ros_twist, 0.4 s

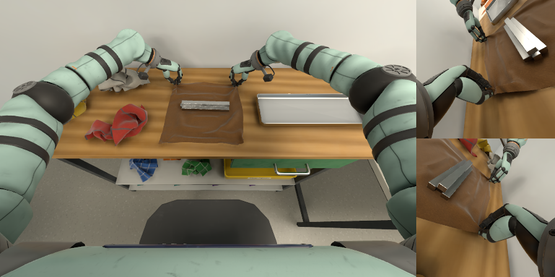R 635 -118 872, 5 2 -100, 32 95 4, 0, tips 13 36 103, 17 47 106, 3 44 104. L 643 134 876, 5 -2 -100, -35 94 -4, 0, tips 14 -36 102, 18 -48 105, 4 -44 103. Base. Head 0 55. Camera 129 0 1354, 47 0 -88, 0 -100 0

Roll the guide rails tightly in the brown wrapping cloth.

right_twist: {linear: {x: -0.029, y: 0.001, z: 0.051}, angular: {x: -0.01, y: -0.35, z: 0.07}}
right_gripper: {position: 0.000}
right_thumb: {thumb_x: 0.000, thumb_y: 0.000, thumb_z: 0.000}
right_index: {index_x: 0.000, index_y: 0.000, index_z: 0.000}
right_middle: {middle_x: 0.000, middle_y: 0.000, middle_z: 0.000}
left_twist: {linear: {x: -0.027, y: 0.000, z: 0.047}, angular: {x: 0.02, y: -0.35, z: -0.06}}
left_gripper: {position: 0.000}
left_thumb: {thumb_x: 0.000, thumb_y: 0.000, thumb_z: 0.000}
left_index: {index_x: 0.000, index_y: 0.000, index_z: 0.000}
left_middle: {middle_x: 0.000, middle_y: 0.000, middle_z: 0.000}
cmd_vel: {linear: {x: 0.000, y: 0.000}, angular: {z: 0.000}}
head: {pan: 0.00, tilt: 0.00}
